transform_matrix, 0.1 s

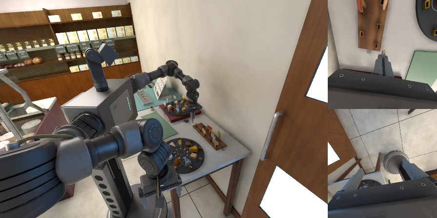R 410 -359 1142, 0 0 -100, -88 -47 0, 110. L 498 411 968, 1 0 -100, -87 -49 -1, 4. Base. Camera 519 -637 1667, -21 84 -50, 98 18 -9
right matrix: 0.473 -0.881 0.002 0.410 -0.881 -0.473 0.000 -0.359 0.001 -0.002 -1.000 1.142; gripper: 0.110
left matrix: 0.486 -0.874 0.007 0.498 -0.874 -0.486 0.003 0.411 0.000 -0.007 -1.000 0.968; gripper: 0.004
base: 0.000 0.000 0.000

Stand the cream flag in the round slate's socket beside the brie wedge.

right matrix: 0.475 -0.880 0.002 0.410 -0.880 -0.475 0.003 -0.360 -0.002 -0.003 -1.000 1.141
left matrix: 0.577 -0.817 -0.003 0.455 -0.817 -0.577 0.001 0.360 -0.003 0.002 -1.000 0.976
